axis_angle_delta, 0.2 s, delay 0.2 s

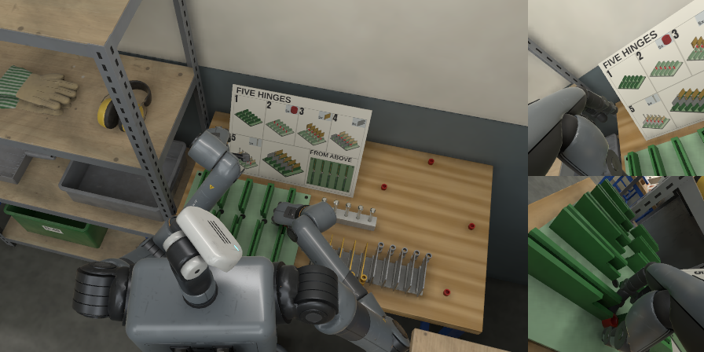R 420 -179 30, 22 -8 -97, 42 91 2, 7, tips 16 30 124, 25 62 124, 6 44 67, -13 42 59. L 507 -7 284, 0 0 -100, -100 0 0, 96, tips 17 13 122, 29 -106 123, 6 -107 125, -18 -107 121. Base. Camera -288 -153 1537, 50 2 -86, 0 -100 -3

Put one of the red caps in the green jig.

right position: 0.0 0.0 -0.1; rotation: -0.73 0.68 0.04 0.1; gripper: 2.0; thumb: 0.1 -0.7 0.0; index: 0.1 1.4 0.1; middle: 0.0 0.0 0.6; ring: 0.0 -0.1 0.6
left position: 0.0 0.0 0.0
base: 0.0 0.0 0.0
